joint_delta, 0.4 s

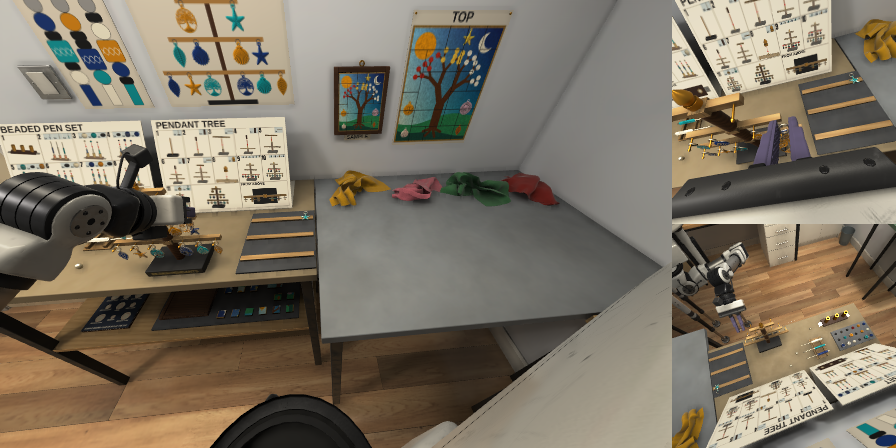R joints -87 93 62 127 90 63 -25, 713 88 196, 73 -28 -63, -35 -94 0, 14. Torso joints 463. Base. Camera 246 -37 483, 68 -33 -66, -44 -90 0

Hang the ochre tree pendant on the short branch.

R424349488467510397678486 B500500500
